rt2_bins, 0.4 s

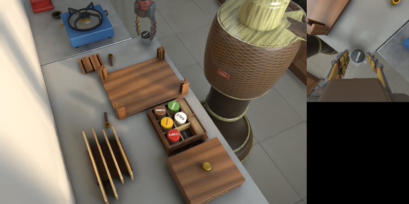R 207 -468 61, 0 0 -100, 39 -92 0, 62. Base. Camera 935 281 917, -42 -40 -82, -69 72 0

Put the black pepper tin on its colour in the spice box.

0 128 128 128 128 128 128 182 128 128 128
